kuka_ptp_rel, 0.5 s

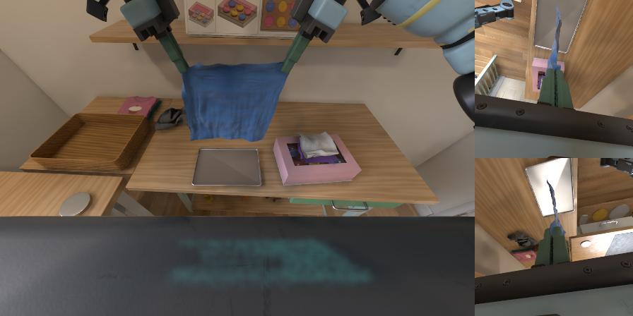R joints 109 30 -69 81 108 -100 -32, 486 -114 414, 1 36 -93, -100 1 -1, 2. L joints 137 29 -114 80 136 -80 -47, 487 129 414, 0 -32 -95, 100 0 0, 2. Torso joints 515. Base. Head 0 52. Camera 90 1 572, 62 0 -79, 0 -100 0

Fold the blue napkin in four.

R: PTP_REL {A1 0.04, A2 -0.05, A3 0.00, A4 0.18, A5 -0.01, A6 0.05, A7 0.21}
R: GRIP(0.3)
L: PTP_REL {A1 0.13, A2 0.23, A3 0.00, A4 0.32, A5 -0.02, A6 0.06, A7 0.08}
L: GRIP(0.0)
SET_base({forward -1.0, left -62.1, turn_left 0.00})
